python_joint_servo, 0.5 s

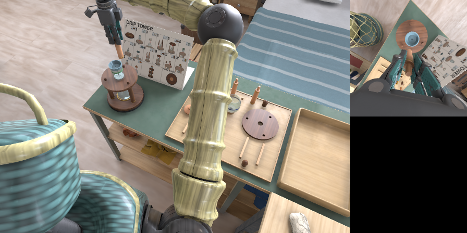R joints 120 13 68 77 122 85 -29, 811 74 420, -1 -1 -100, 100 -8 -1, 20. Torso joints 687. Camera 0 -215 1065, 54 3 -84, 3 -100 -2
arm.servo_j([2.095, 0.228, 1.189, 1.339, 2.133, 1.485, -0.511])
arm.gripper.move(0.020)
torso.move(0.687)

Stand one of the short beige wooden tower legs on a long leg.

arm.servo_j([2.048, 0.086, 1.214, 1.272, 2.131, 1.453, -0.489])
arm.gripper.move(0.001)
